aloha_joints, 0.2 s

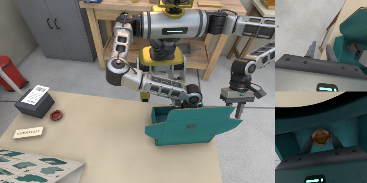R joints 86 11 -100 88 -108 76 -99, 480 12 28, 26 0 -97, 0 -100 0, 57. L joints 103 55 -108 123 -115 70 -106, 460 201 112, 47 -1 -88, -1 -100 1, 34. Torso joints 335. Base. Camera 785 -211 681, -65 4 -76, 6 100 -1
[1.806, 0.964, -1.890, 2.154, -2.000, 1.217, -1.858, 0.31, 1.505, 0.195, -1.748, 1.532, -1.887, 1.324, -1.736, 0.52, 0.335, 0.000, 0.000, 0.000]

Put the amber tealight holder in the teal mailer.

[1.806, 0.965, -1.890, 2.154, -2.000, 1.217, -1.858, 0.31, 1.492, 0.192, -1.757, 1.524, -1.898, 1.311, -1.736, 0.64, 0.335, 0.000, 0.000, 0.000]
